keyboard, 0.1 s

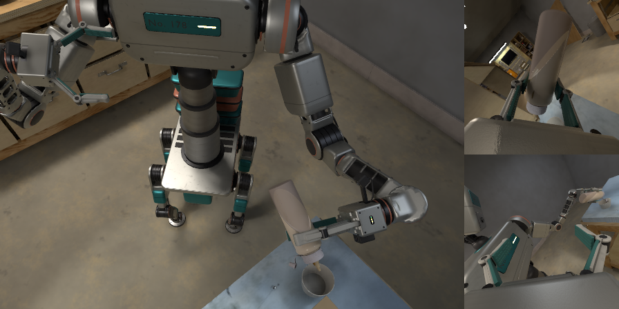R -265 527 618, 99 14 8, 2 41 -91, 144. L 154 731 302, -96 7 -26, -8 86 50, 57. Camera 885, 1 81 58, 100 -1 0

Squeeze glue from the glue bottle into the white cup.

L> d1 s4 i4 j1 x3
